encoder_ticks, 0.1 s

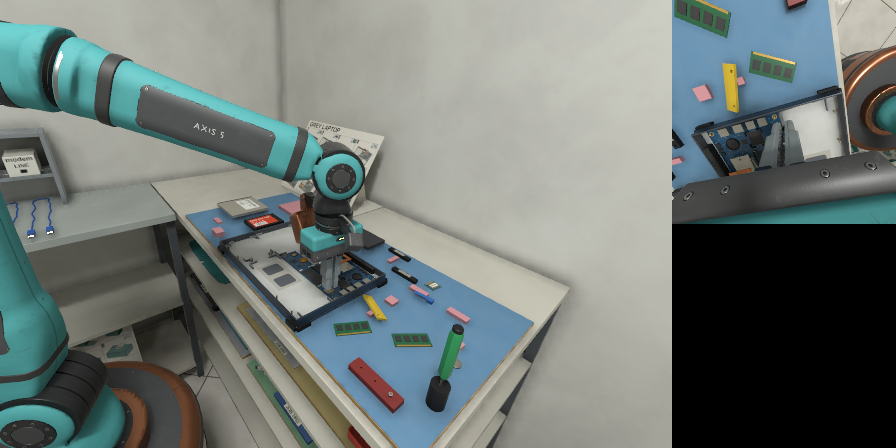R joints 18 -4 114 0 70 -116, 573 -168 69, 0 -1 -100, -99 -13 0, 5. Camera 328 -593 431, 46 78 -43, 87 -49 5
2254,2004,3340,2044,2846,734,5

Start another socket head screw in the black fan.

2191,1996,3348,2047,2847,499,0
